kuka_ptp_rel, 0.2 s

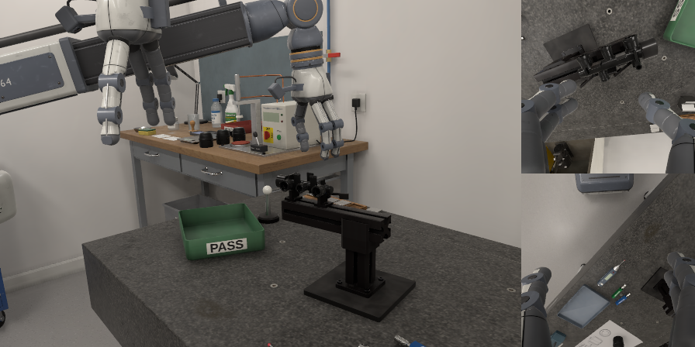R joints -22 115 132 0 -115 -69, 517 14 351, 0 0 -100, 0 100 0, 126, tips 0 -75 146, 12 74 147, -12 74 147. L joints 14 101 261 -1 -96 -72, 722 340 256, 9 3 -100, -53 85 -2, 69, tips 0 44 146, 12 -43 147, -12 -43 147. Torso joints 705. Camera 721 -466 404, -13 96 -24, 99 12 -4

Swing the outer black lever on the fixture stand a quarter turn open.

L: PTP_REL {A1 -0.21, A2 -1.26, A3 -4.9, A4 -2.57, A5 8.26, A6 0.04}
L: GRIP(70.3)
